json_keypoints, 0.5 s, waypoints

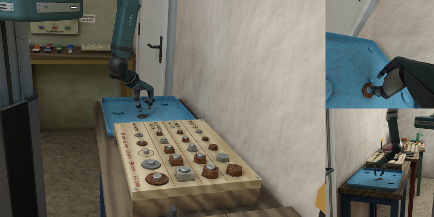R 298 377 44, 6 9 -99, 56 82 10, 15, tips 15 26 124, 15 68 125, 7 43 74. Base. Camera 817 -826 486, -32 89 -32, 93 36 5
{"arm": {"points": [291.4, 366.5, 163.2, 288.5, 362.6, 42.0, 308.1, 391.2, 45.6], "thumb": [14.7, 25.7, 124.2], "index": [15.1, 67.9, 125.5], "middle": [6.5, 43.3, 73.8]}, "base": [0.0, 0.0, 0.000]}

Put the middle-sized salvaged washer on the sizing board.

{"arm": {"points": [290.9, 366.6, 163.1, 273.6, 340.8, 39.1, 323.1, 413.1, 48.4], "thumb": [15.6, -9.6, 124.0], "index": [15.2, 105.6, 124.3], "middle": [6.4, 43.7, 73.4]}, "base": [-0.3, 0.0, 0.000]}
